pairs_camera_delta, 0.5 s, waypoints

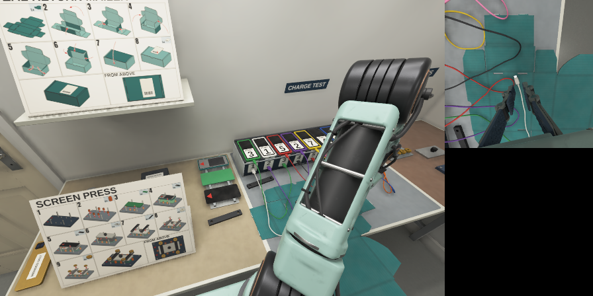R 473 211 712, 0 76 65, 50 57 -66, 21. Base. Camera 699, 0 -76 -65

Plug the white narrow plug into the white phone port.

position x=-27 y=+41 z=+17 rotation rx=+0.1 ry=-1.2 rz=-1.1 | base forward=+0 left=+0 turn_left=+0.0
